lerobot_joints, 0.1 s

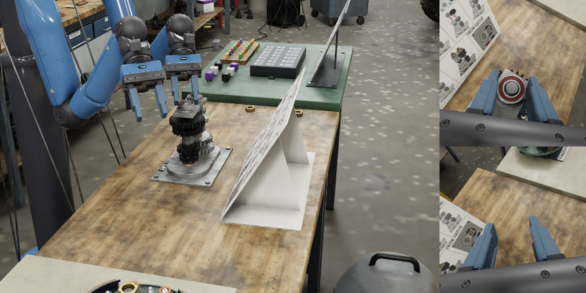R joints 8 6 139 -33 -105 -154, 459 -390 256, 43 -59 -68, -82 -58 0, 48. L joints -37 17 113 22 -87 158, 469 -181 215, 28 -68 -68, -92 -39 1, 41. Torso joints 683. Base. Camera 948 -1502 734, -26 87 -43, 96 27 -2
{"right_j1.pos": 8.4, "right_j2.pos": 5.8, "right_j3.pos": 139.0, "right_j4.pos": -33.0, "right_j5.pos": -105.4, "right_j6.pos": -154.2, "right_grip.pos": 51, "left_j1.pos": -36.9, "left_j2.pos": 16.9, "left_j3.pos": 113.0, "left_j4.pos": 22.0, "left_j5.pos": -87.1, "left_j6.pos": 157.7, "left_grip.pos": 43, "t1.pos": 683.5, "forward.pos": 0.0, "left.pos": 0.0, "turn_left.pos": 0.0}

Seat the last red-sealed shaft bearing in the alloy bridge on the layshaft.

{"right_j1.pos": 8.4, "right_j2.pos": 5.9, "right_j3.pos": 138.8, "right_j4.pos": -33.0, "right_j5.pos": -105.3, "right_j6.pos": -154.2, "right_grip.pos": 51, "left_j1.pos": -36.9, "left_j2.pos": 16.2, "left_j3.pos": 112.2, "left_j4.pos": 21.8, "left_j5.pos": -85.9, "left_j6.pos": 157.1, "left_grip.pos": 33, "t1.pos": 683.4, "forward.pos": 0.1, "left.pos": 0.1, "turn_left.pos": 0.0}
